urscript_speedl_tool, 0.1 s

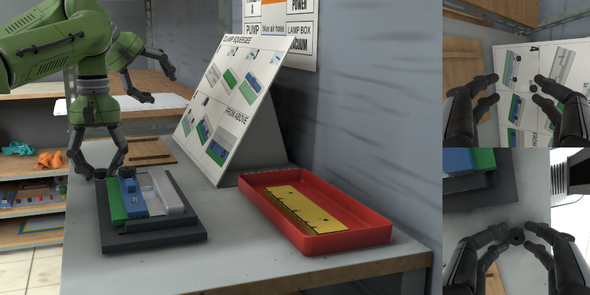R -239 267 875, 0 100 0, -99 0 -15, 25, tips 18 -20 147, 18 21 147, -18 20 147, -18 -20 147. L -150 132 1109, 61 71 34, 71 -68 15, 55, tips 18 35 146, 18 -35 147, -18 -35 146, -18 35 147. Base. Camera 1155, 0 25 97, 100 2 0

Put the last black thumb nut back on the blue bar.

speedl(in_tool([-0.003, -0.001, -0.002, 0.00, 0.00, 0.00]), a=5) # right
rq_move(224) # right
set_thumb([0.000, 0.030, 0.000]) # right
set_index([0.000, -0.021, 0.000]) # right
set_middle([0.000, -0.021, 0.000]) # right
set_ring([0.000, 0.025, 0.001]) # right
speedl(in_tool([0.000, 0.000, 0.000, 0.00, 0.00, 0.00]), a=5) # left
rq_move(145) # left
set_thumb([0.000, 0.000, 0.000]) # left
set_index([0.000, 0.000, 0.000]) # left
set_middle([0.000, 0.000, 0.000]) # left
set_ring([0.000, 0.000, 0.000]) # left
set_base([0.000, 0.000, 0.00])
